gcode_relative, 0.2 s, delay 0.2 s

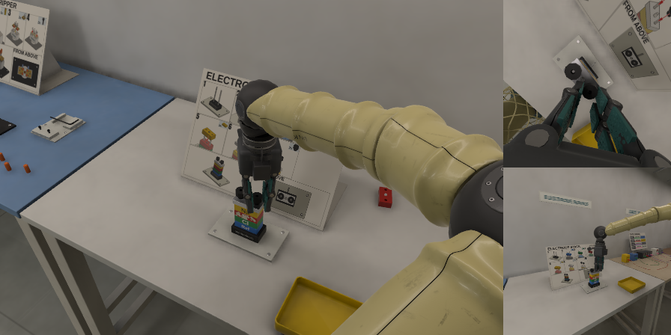R 727 -30 143, 0 0 -100, 63 -78 0, 23. Base. Camera 200 -351 744, 65 41 -64, 54 -84 1

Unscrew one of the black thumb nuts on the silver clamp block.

G91 G1 X5.1 Y-2.7 Z0.0 A-0.1 B0.0 C22.0 S0.0
